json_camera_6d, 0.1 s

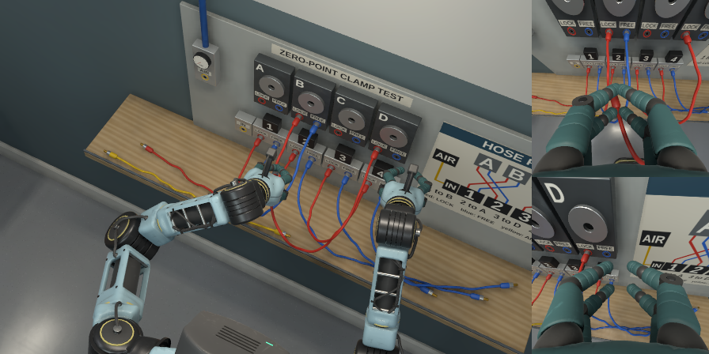R 301 9 1458, 27 -40 88, 95 29 -16, 17, tips 19 -17 131, 19 17 131, -19 17 131, -19 -17 131. L 22 1 1472, 30 -22 93, 90 37 -21, 0, tips 19 2 131, 19 -6 133, -19 -12 129, -19 6 132. Base. Camera 1559, 2 -53 -85
{"right": {"position": [0.301, 0.009, 1.458], "rotation": [0.190, -0.872, -0.452, 0.945, 0.287, -0.157], "gripper": 0.017, "thumb": [0.019, -0.017, 0.131], "index": [0.019, 0.017, 0.131], "middle": [-0.019, 0.017, 0.131], "ring": [-0.019, -0.017, 0.131]}, "left": {"position": [0.022, 0.001, 1.472], "rotation": [0.300, -0.902, -0.310, 0.904, 0.372, -0.209], "gripper": 0.000, "thumb": [0.019, 0.002, 0.131], "index": [0.019, -0.006, 0.133], "middle": [-0.019, -0.012, 0.129], "ring": [-0.019, 0.006, 0.132]}, "base": [0.000, 0.000, 0.000]}

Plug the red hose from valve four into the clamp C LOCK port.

{"right": {"position": [0.301, 0.009, 1.459], "rotation": [0.190, -0.872, -0.451, 0.945, 0.286, -0.156], "gripper": 0.017, "thumb": [0.019, -0.017, 0.131], "index": [0.019, 0.017, 0.131], "middle": [-0.019, 0.017, 0.131], "ring": [-0.019, -0.016, 0.131]}, "left": {"position": [0.075, -0.037, 1.487], "rotation": [0.251, -0.843, -0.475, 0.893, 0.391, -0.223], "gripper": 0.000, "thumb": [0.019, -0.030, 0.106], "index": [0.019, 0.042, 0.087], "middle": [-0.019, 0.028, 0.098], "ring": [-0.019, -0.038, 0.091]}, "base": [0.000, 0.000, 0.000]}
